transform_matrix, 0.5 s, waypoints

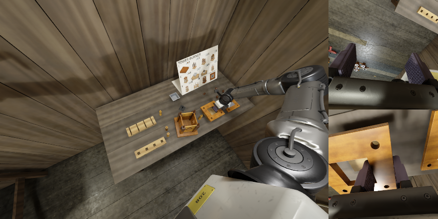R 248 -628 876, 0 0 -100, -22 -98 0, 36. L 352 380 1467, 0 0 -100, 0 -100 0, 94. Base. Head -40 63. Camera 208 -41 1645, 35 -29 -89, -65 -76 0
right matrix: 0.976 -0.218 0.004 0.248 -0.218 -0.976 -0.004 -0.628 0.005 0.004 -1.000 0.876; gripper: 0.036
left matrix: 1.000 0.000 0.000 0.352 0.000 -1.000 0.000 0.380 0.000 0.000 -1.000 1.467; gripper: 0.094
base: 0.000 0.000 0.000
head: -0.701 1.098

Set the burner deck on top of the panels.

right matrix: 0.964 -0.266 0.004 0.264 -0.266 -0.964 0.001 -0.591 0.004 -0.002 -1.000 1.003; gripper: 0.026
left matrix: 1.000 0.000 0.000 0.352 0.000 -1.000 0.000 0.380 0.000 0.000 -1.000 1.466
head: -0.700 1.098
